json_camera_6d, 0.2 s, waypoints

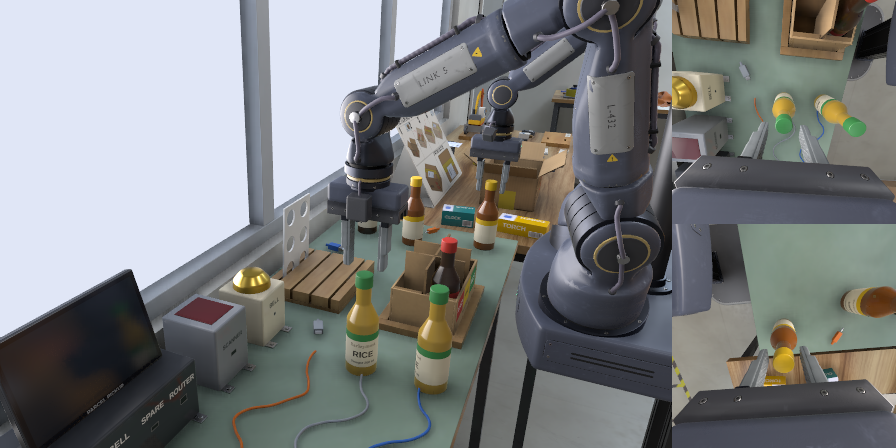R 375 -91 1323, -2 93 37, -92 -16 37, 44. L 45 53 836, -1 93 37, 92 16 -37, 44. Base. Camera 555, 2 -93 -37
{"right": {"position": [0.375, -0.091, 1.323], "rotation": [-0.402, 0.331, -0.854, -0.915, -0.163, 0.368], "gripper": 0.044}, "left": {"position": [0.045, 0.053, 0.836], "rotation": [0.402, -0.330, 0.854, 0.915, 0.159, -0.370], "gripper": 0.044}, "base": [0.000, 0.000, 0.000]}

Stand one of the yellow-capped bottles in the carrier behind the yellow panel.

{"right": {"position": [0.375, -0.090, 1.323], "rotation": [-0.408, 0.323, -0.854, -0.913, -0.160, 0.376], "gripper": 0.004}, "left": {"position": [0.045, 0.053, 0.836], "rotation": [0.397, -0.330, 0.857, 0.918, 0.163, -0.363], "gripper": 0.044}, "base": [0.000, 0.001, 0.000]}
